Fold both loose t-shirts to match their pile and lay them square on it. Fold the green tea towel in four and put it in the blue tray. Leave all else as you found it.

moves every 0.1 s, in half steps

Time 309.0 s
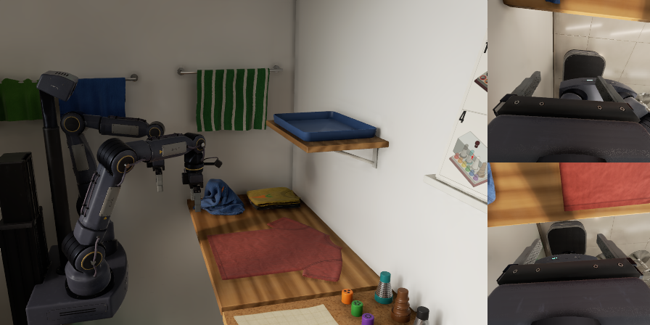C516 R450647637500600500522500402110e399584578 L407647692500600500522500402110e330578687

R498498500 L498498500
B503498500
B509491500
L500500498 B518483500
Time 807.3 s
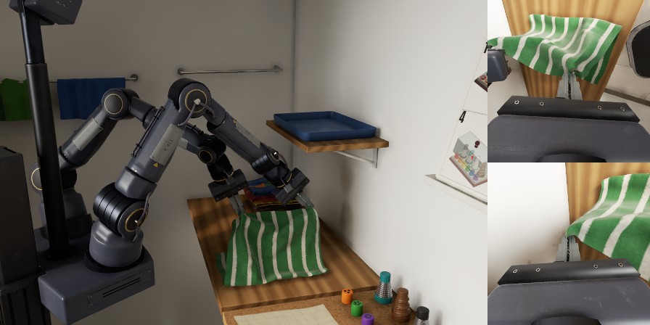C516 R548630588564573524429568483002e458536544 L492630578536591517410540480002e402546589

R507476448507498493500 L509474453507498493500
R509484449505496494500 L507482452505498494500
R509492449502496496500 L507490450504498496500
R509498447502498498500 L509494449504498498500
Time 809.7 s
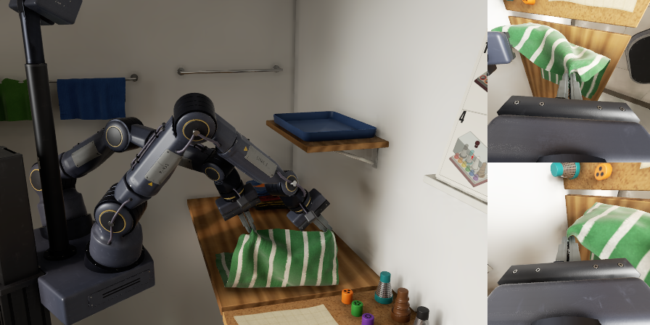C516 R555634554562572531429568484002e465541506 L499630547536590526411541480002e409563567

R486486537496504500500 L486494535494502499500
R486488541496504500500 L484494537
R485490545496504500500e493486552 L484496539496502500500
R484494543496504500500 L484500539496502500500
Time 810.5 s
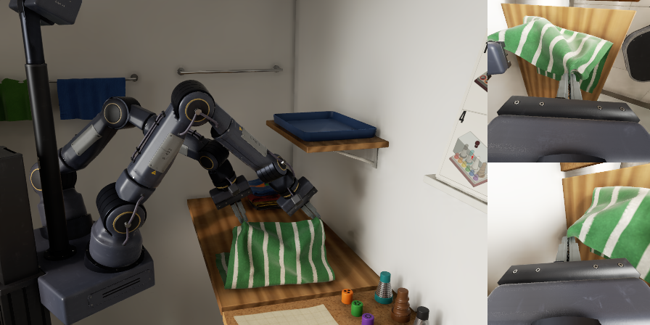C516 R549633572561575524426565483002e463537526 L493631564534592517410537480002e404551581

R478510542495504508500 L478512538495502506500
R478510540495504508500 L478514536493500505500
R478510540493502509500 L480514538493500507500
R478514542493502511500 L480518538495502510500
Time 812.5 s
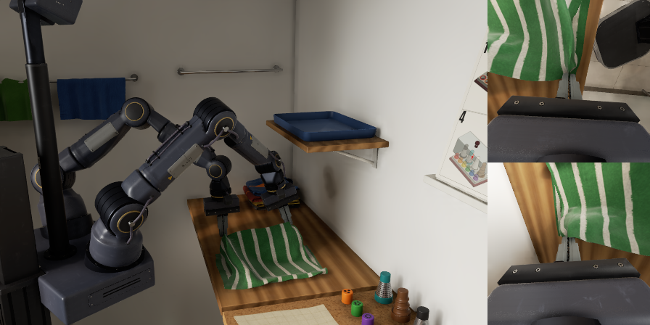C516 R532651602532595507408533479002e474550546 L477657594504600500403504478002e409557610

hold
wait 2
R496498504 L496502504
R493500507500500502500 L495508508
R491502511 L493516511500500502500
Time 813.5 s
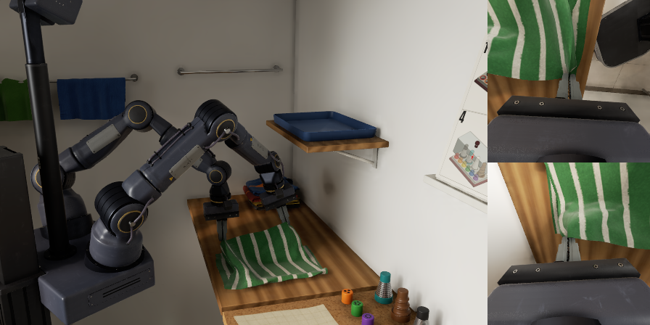C516 R530653606529595506407530479002e475552550 L476663598502600500403502478002e411560612

R492508517500500504500 L494522516500500502500
R492510517500500504500 L494522516500500502500
R494510516 L497522514500500502500
R500512516500500502500 L503522514
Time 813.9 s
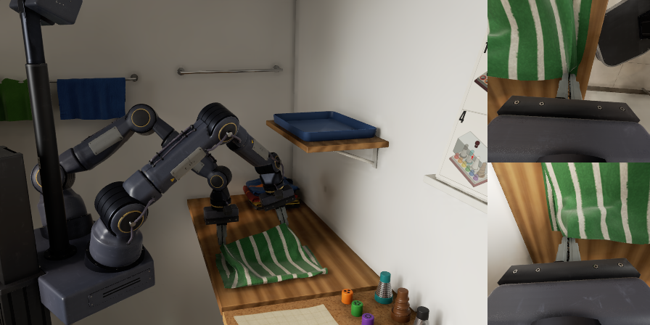C516 R529656610527596506406527479002e476555552 L475668601500600500402500478002e412563614

R508512517500500502500 L511520515
R513514515500500504500 L513518513
R515514512 L515516512
R519514512500500502500 L519512510
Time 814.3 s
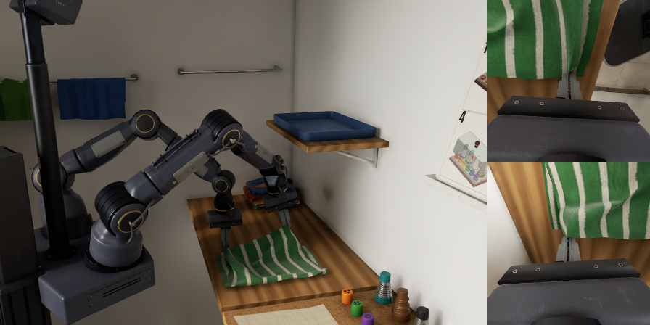C516 R532659613525597505406525479002e479560555 L478673604500600500402500478002e415568615

R521512512500500502500 L521508510
R521512512 L519506508
R519512512500500504500 L518506506
R519512510e519540510 L518504506
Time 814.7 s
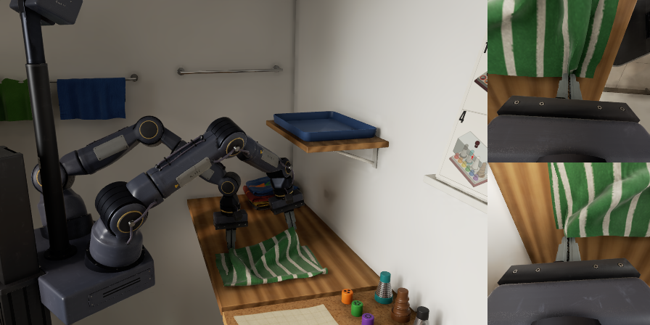C516 R537662616522597505405523479002e481567558 L483675606500600500402500478002e417573615

R517512510500500502500 L518502506
R511510507500500502500 L512500503
R508506505 L508500503
R504500502500500502500 L502498502
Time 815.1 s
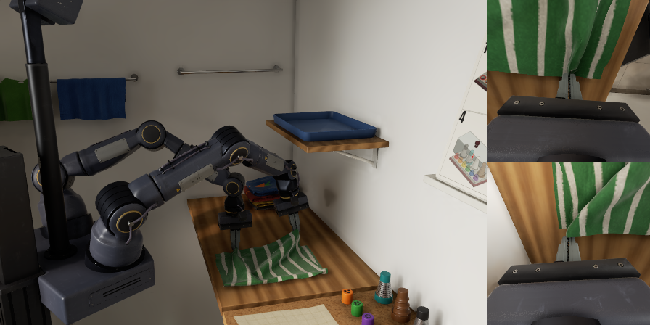C516 R540665617521598505405521479002e484572560 L486675607500600500402500478002e419577614

hold
R496498500
hold
hold
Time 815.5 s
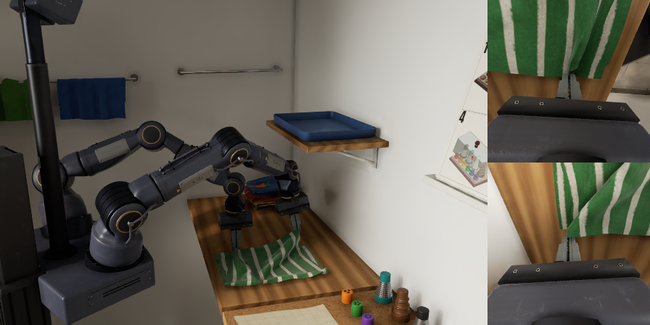C516 R541665617520598505405521479002e484573560 L487675607500600500402500478002e419577614

hold
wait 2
R498492498501500494500 L498486496500500498500
R501486494501500488500 L499474492501500494500
R501478488504500482500 L499458488503500488500
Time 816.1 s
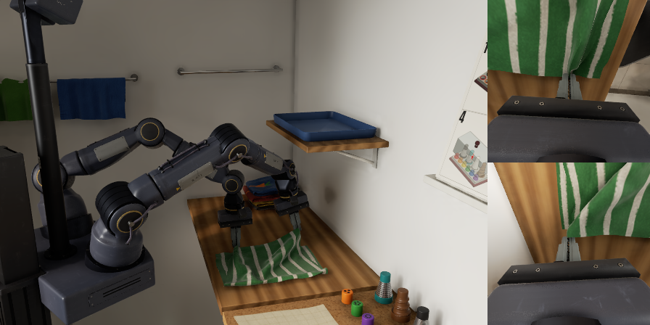C516 R541663617526596506406526479002e483570559 L487672606503600501403503478002e418574614

R504472484504500478500 L500450484504500484500
R504468480505500474500 L502442480504500484500
R504464480505500474500 L502442478504500484500
R504462476506500477500 L502444476504500484500
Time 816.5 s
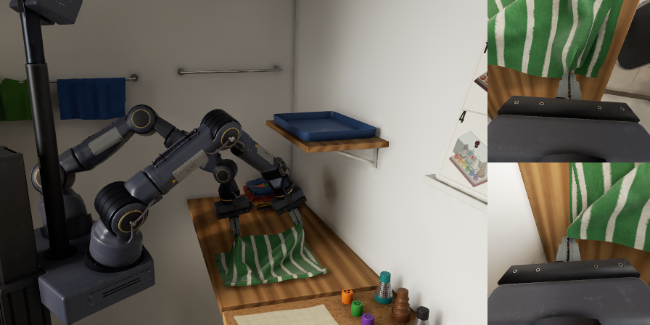C516 R543656613543590509412544480002e478560557 L488660602515599504404516478002e413563612

R505458474506498479500 L503444474504500484500
R505456472506498482500 L503446472505500486500
R505452470506498484500 L505444470507500489500
R506450464505498486500e479464470 L505446468507498491500
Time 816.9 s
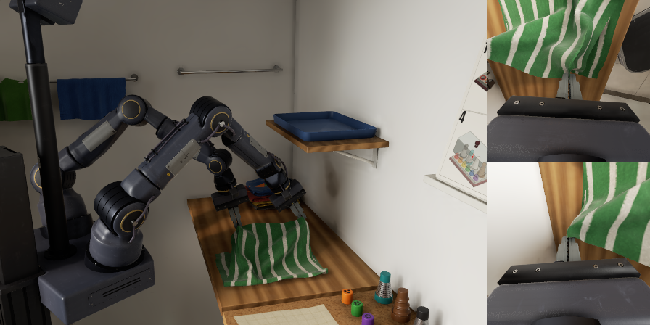C516 R544647606554583514419556481002e471550554 L489648596524597508406526479002e408554606

R506448462505498486500e479466466 L505448466505498490500
R506450460505498486500 L506450464505500488500
R506452462505498486500 L506452462507500489500
R508458459507498489500 L506456458507498491500
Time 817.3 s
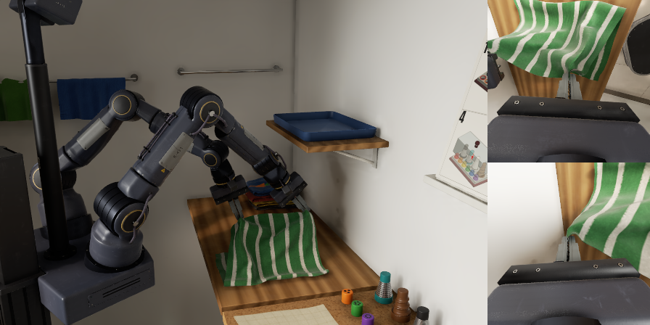C516 R546637598561577519425564483002e466542547 L491638587531594513408534479002e404549599

R509462455507498491500 L509458455507498491500
R509462451505496492500 L509460453507498491500e493492451
R509464449505496492500 L509462451507498493500
R509468447505496492500 L509466447507498493500
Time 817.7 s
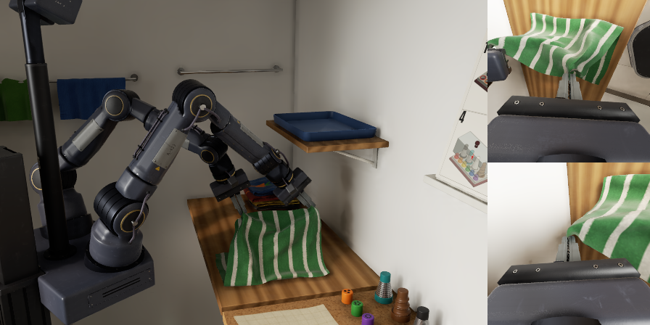C516 R549630587565572524429569484002e462537539 L494630577537591518411540480002e402547589

R509474447505496492500e482486478 L509472449507498493500
R510484445505496494500e486488482 L509480447507498493500
R510490445505498494500 L509488447
R512496439504498496500 L510492445504498498500
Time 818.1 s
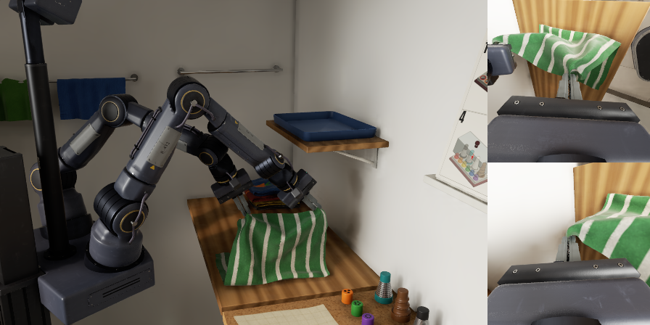C516 R552627575567569528432572485002e459534534 L496626566539589522412544480002e403549580

R512500441 L510494445
R510502439502498500500 L510496445504498500500
R508502444502496502500 L507500450
R507508446502496504500 L507506454502498502500
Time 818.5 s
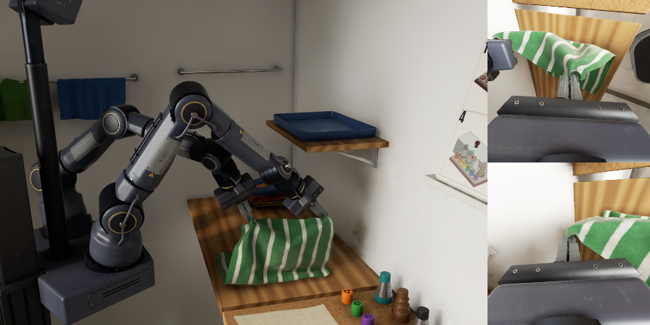C516 R555628562565569531432571484002e462536518 L499626554538589525412544480002e406556572

R507516450502498504500 L506512458502500504500
R506520462502498504500 L503516468502500504500
R502516476 L502512480
R499508486 L499506490
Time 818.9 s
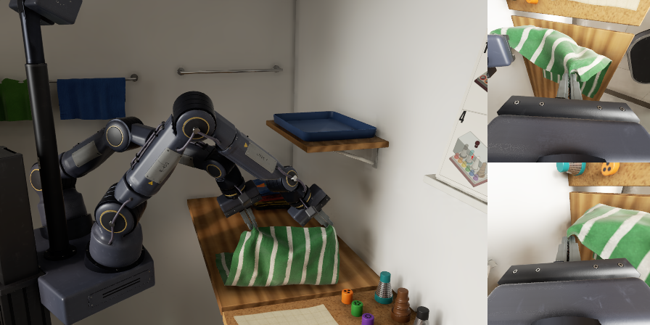C516 R556632555563571532430570484002e465541506 L501629548536590526411541480002e409564567

L496502498500500500500
hold
hold
hold
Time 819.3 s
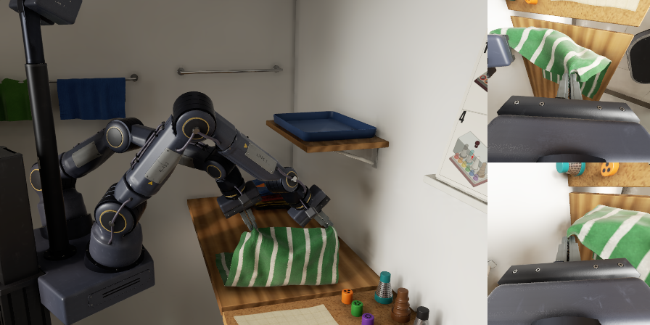C516 R556632555563571532430570484002e465541506 L500629548536590526411541480002e409565567

hold
R495496510500502500500 L495496508
R492494521 L492498517498500500500
R488492535498502500500 L491498531496502500500
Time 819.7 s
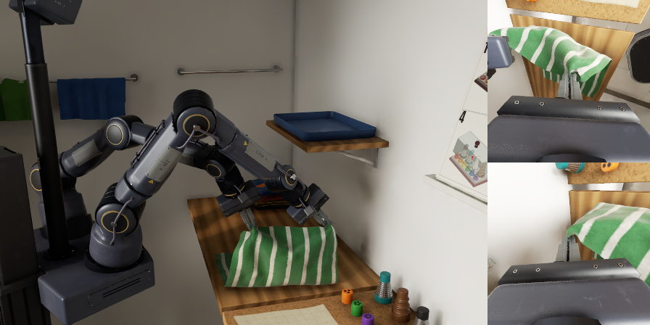C516 R555632558563571531430569484002e465541508 L500629550536590525411541480002e409563568

R488494543496504502500 L488498539494502499500
R487494549494504501500 L488500543494502497500
R487496549494504499500 L488502543494502497500
R487498547496504500500 L487504545496502502500
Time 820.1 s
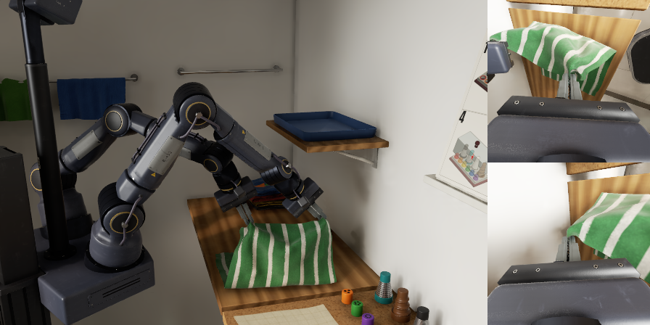C516 R553631568563573527429568484002e464537521 L498630560537591521411541480002e406556575

R487502547496504504500e506502539 L488506543496502504500
R487506547496504504500e509508531 L488510543496502504500
R487512549496502504500e510508537 L488512543494502503500
R487514549496502504500e510510541 L485514545494502503500
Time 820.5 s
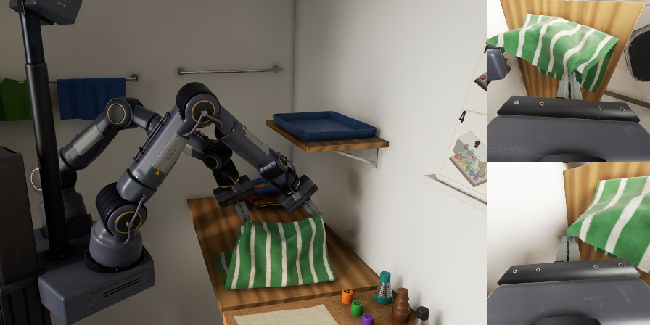C516 R551633578562575523426565483002e465538530 L496632569534592516410537479002e406552583

R487514549495504506500 L487518545496502504500
R485516547495502506500 L488520543495502506500
R485520545495502508500 L488522543495500508500
R487524545495502510500 L487524545495500510500
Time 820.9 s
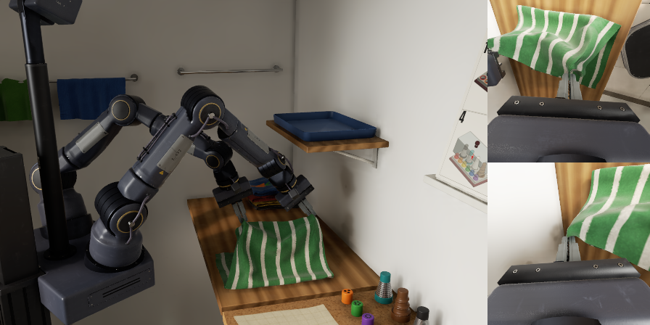C516 R549637587559579519423561483002e467541537 L494637577531594513408533479002e406551591

R487524545495502510500 L488526543495500510500
R488526543497502510500 L488528539495500508500
R488528541497500510500 L488530537495502508500
R488530537495500514500 L488532537495502510500
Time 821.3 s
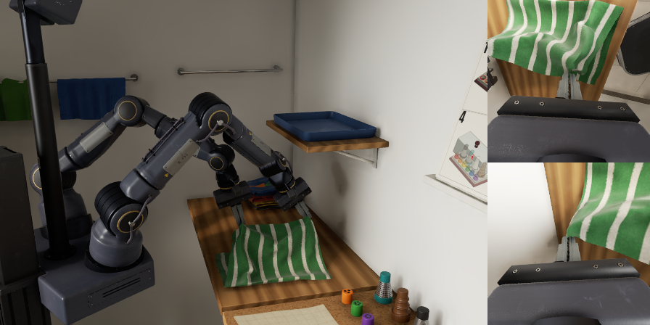C516 R547644598551584515418554481002e472546543 L491644587524597509406525479002e408553598

R488532535494502516500 L488534537495500512500
R488534535494502516500 L491536533495500512500
R488536535494502516500 L489538533495500512500
R491536533494502516500 L489540531495500510500
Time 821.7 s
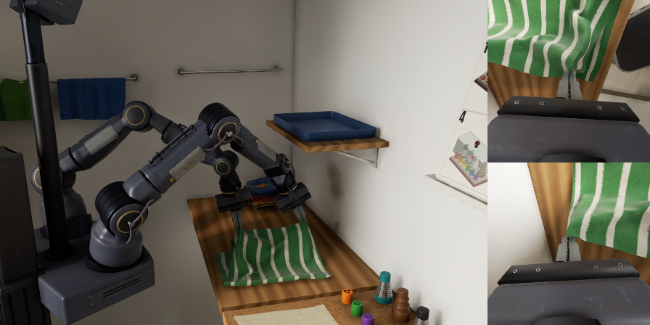C516 R545652605541591510412542480002e477554549 L490652595515599505404516478002e411559605

R491536531494500516500 L491540529495500510500
R491538529494500518500 L491540527495502510500
R491540527494500521500 L491542527497500510500
R489538527496500522500 L491542525497500510500
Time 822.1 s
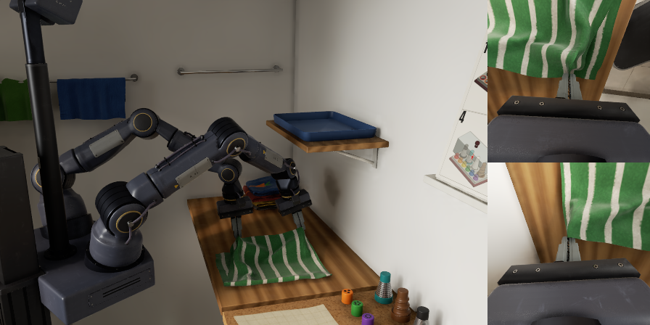C516 R544661612527596506406528479002e482565555 L489662601508600502403508478002e415565610

R490534523496500520500 L492538521499500508500
R492528517496500516500 L490530517499500506500
R495520512497500510500 L493522511500500504500
R495510506499500506500 L495510506
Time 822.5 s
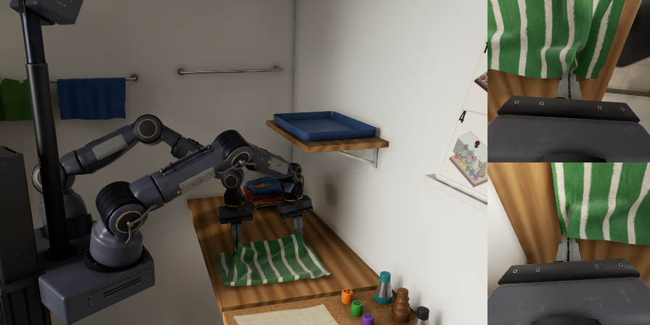C516 R543667615517598504404518478002e485575559 L488668604504600501403504478002e417571612

L496502502500500502500
hold
hold
hold
R496500504500500498500e504508500 L498500502
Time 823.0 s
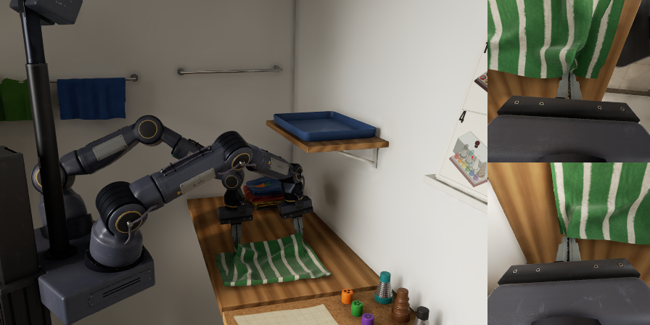C516 R542667615517599504404517478002e485576559 L487668604503600501403503478002e417572612

R495506506500500496500 L495502506
R493512507501500494500 L493506509500500502500
R493512509503500490500 L493508511
R493512509503500490500 L493508513498500504500
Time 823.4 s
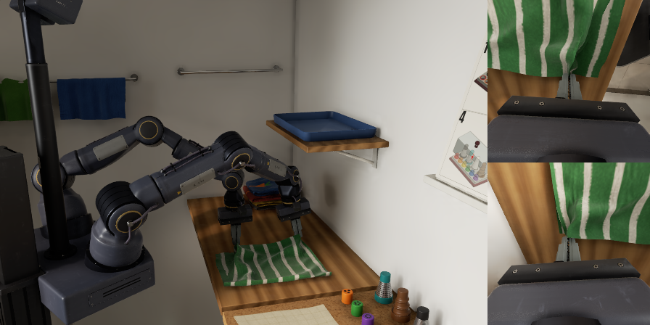C516 R542670617521598505405522479002e485576560 L487670606502600501403502478002e417573613

R493512509501500492500 L493508513
R495512510501500492500 L493508511500500502500
R495508508 L495506506
L496502504500500502500
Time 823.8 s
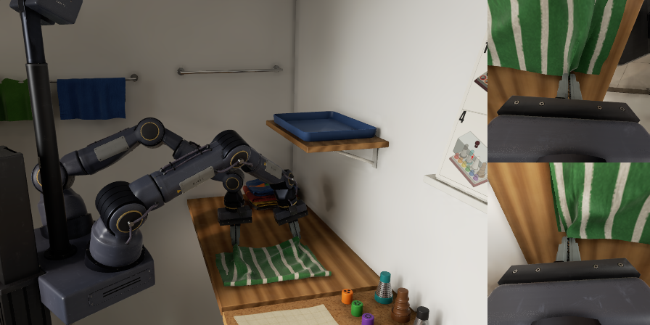C516 R541673619526596506406527479002e484576562 L486672608501600500402501478002e418574615

R498498500500500498500
hold
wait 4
R498498500
hold
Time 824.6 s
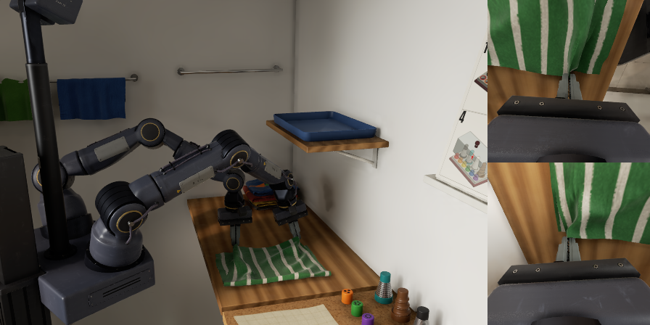C516 R541673619527596506406528479002e484575562 L486672608500600500402500478002e418575615

hold
R498498498500500500518 L498498500500500500518
hold
L496498500
hold
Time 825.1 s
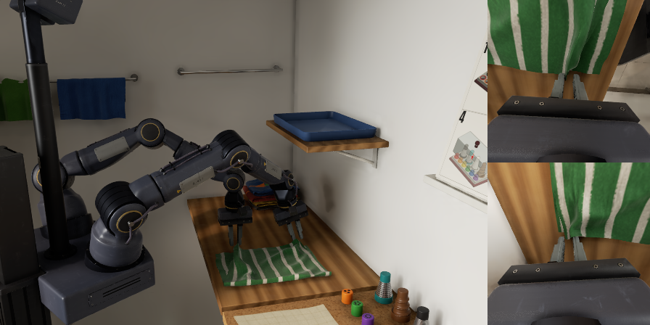C516 R541673619527596506406528479020e484576562 L486672608500600500402500478020e418575615

R498496502500500500520 L496498500500500498520
R502496502 L490498497
R508494503 L484498496500500500500
R512494501 L482498496
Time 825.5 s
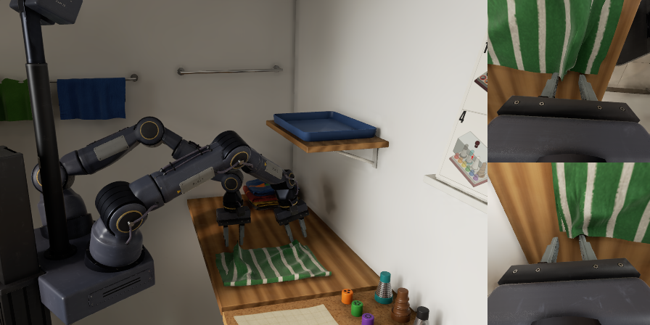C516 R543672619527596506406527479040e484576562 L485672608500600500402500478040e417573615

R512494501 L482498498
R506496503 L488498499
hold
hold
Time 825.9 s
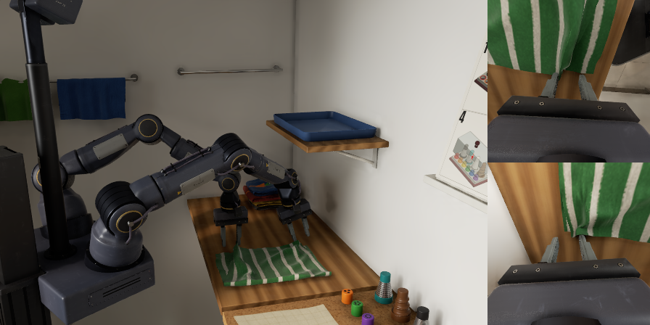C516 R545672620527596506406527479040e485578563 L483672608500600500402500478040e416571615

hold
R498496504 L497498506
R497496510 L497498514500500500496
R496494516500500502500 L496500522
R494492516 L495502526500500500492
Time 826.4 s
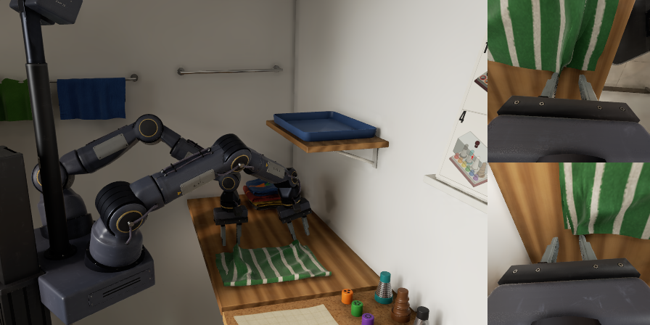C516 R545671622526596506406527479040e484579564 L482672610500600500402500478040e416572617

R495490510500500502500 L498502522
R496486504 L501504514500500500492
R494480497500500504500 L503514508500500500495
R491474493 L504522504500500498492
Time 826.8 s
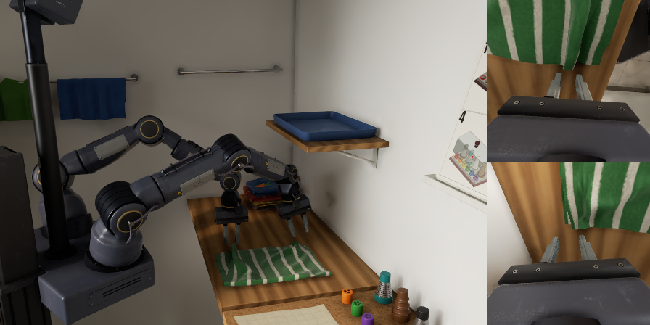C516 R544669623525597506406525479040e484579564 L483673614500600500402500478027e416574619

R491474489498500504500 L502518502
R489478487498500504500 L500510500
R492484481 L499506494
R494486475500500502500 L499504490
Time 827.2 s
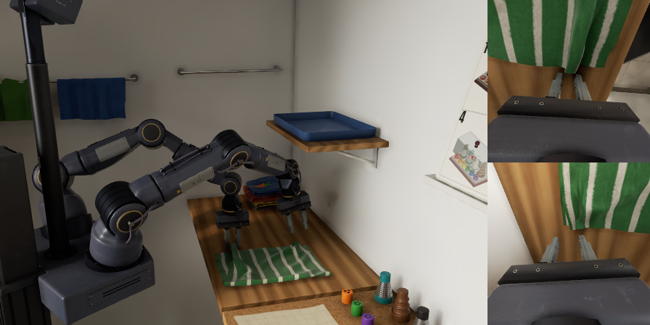C516 R543665620522598505405522478040e484575562 L484677614500600500402500478024e417576619

R497488474 L501500488
R495490473500500502500 L501500486
R495490473 L499500486
R496490476 L499498488
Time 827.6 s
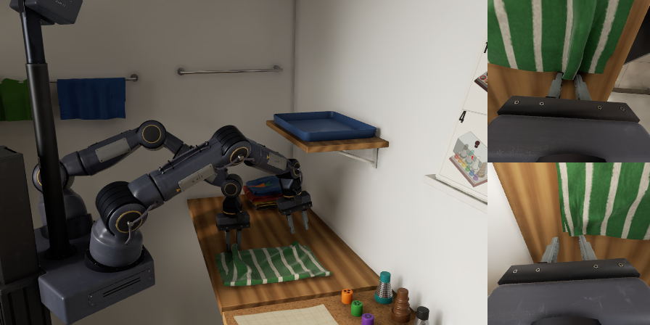C516 R542663615520598505405521478040e484571557 L484678611500600500402500478024e418577617

R496490476 L499498488500500500500
R494492477 L499498488
R496492481 L499498490
R497494486 L499498494
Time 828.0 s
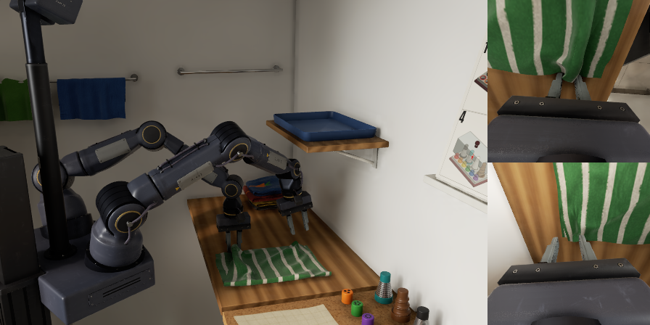C516 R542661610520598505405521478040e484568554 L485678608500600500402500478024e418577615

L498498496
R496498498
hold
hold
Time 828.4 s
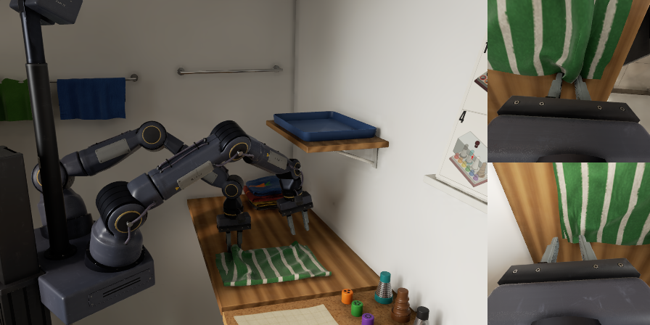C516 R542661609520598505405521478040e484567553 L485678608500600500402500478024e419577615

L496498500500500500494
L496498498
L496498496500500500492
L496498496
L494500495500500500493
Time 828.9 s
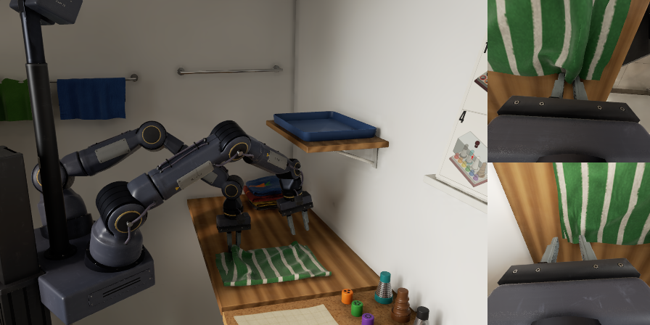C516 R542661609520598505405521478040e484567553 L485678607500600500402500478010e419577615

hold
L496498500500500500497
hold
L498498500500500500497
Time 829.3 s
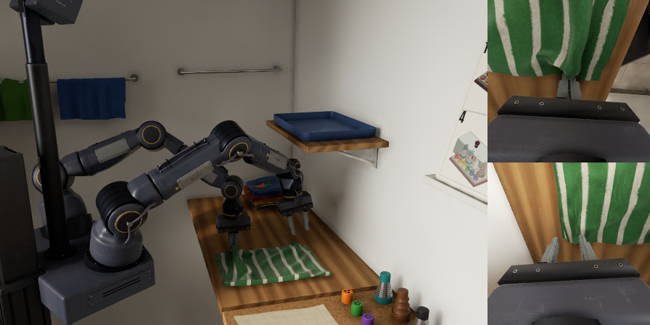C516 R542661609520598505405521478040e484567553 L484678607500600500402500478002e419577615

hold
hold
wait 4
L494494499
L490490499500500504500
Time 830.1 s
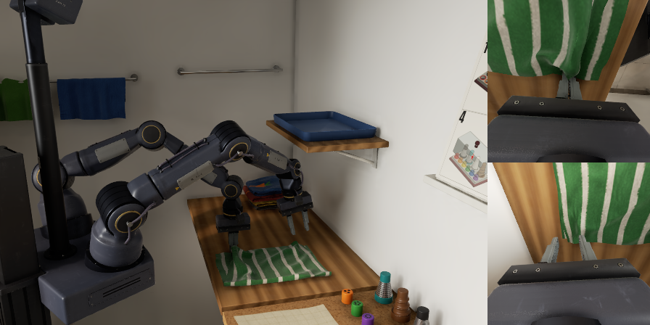C516 R542661609520598505405521478040e484567553 L484677607499600500402499478002e418576615

L484488500497500508500
L480490500497500510500
L476492500497500512500
L476496498497500512500
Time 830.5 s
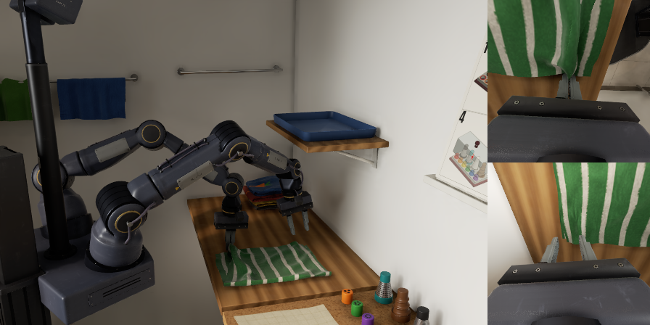C516 R542661609520598505405521478040e484567553 L480675607491600498403491478002e418576615

L476498500499500512500
L474498499499500512500
L478498498497500510500
L482500498497500506500
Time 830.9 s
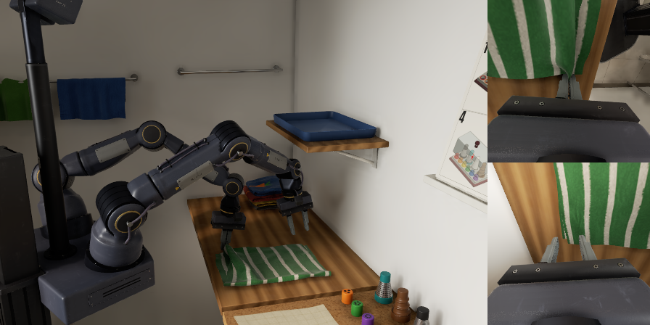C516 R542661609520598505405521478040e484567553 L476675606484599496404484478002e418577616

hold
L496498500500500502500
hold
hold
